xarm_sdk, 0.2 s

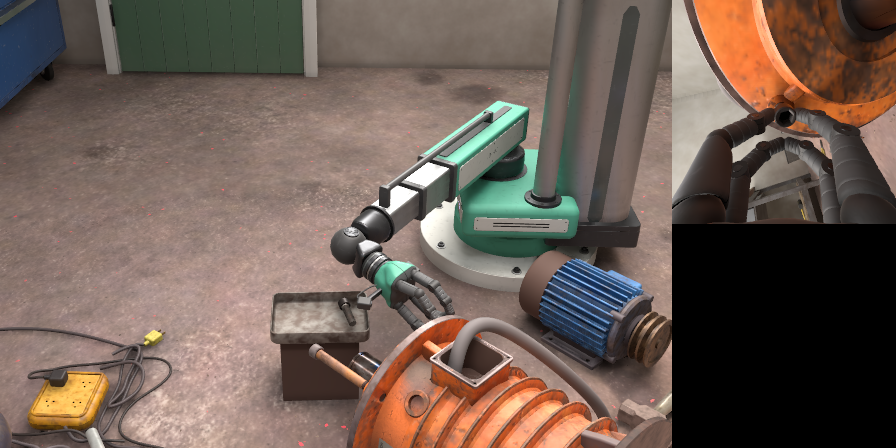R 235 744 298, -72 67 -18, 1 -25 -97, 17, tips 19 -15 146, 18 17 148, -18 5 143, -18 -5 143. Camera 349 1907 1184, 6 -86 -51, -100 -6 -1
arm.set_servo_cartesian([235.0, 744.3, 297.6, -100.6, 10.1, 45.0])
arm.set_gripper_position(112)
arm.move_thumb(19.3, -15.2, 146.0)
arm.move_index(18.4, 17.5, 147.7)
arm.move_middle(-18.4, 5.4, 143.0)
arm.move_ring(-18.4, -4.5, 142.8)

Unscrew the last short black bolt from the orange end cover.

arm.set_servo_cartesian([237.0, 743.1, 287.1, -103.3, -17.3, 51.1])
arm.set_gripper_position(10)
arm.move_thumb(18.4, 9.5, 133.1)
arm.move_index(18.4, -20.6, 125.6)
arm.move_middle(-18.4, -19.0, 128.0)
arm.move_ring(-18.4, 20.2, 126.9)
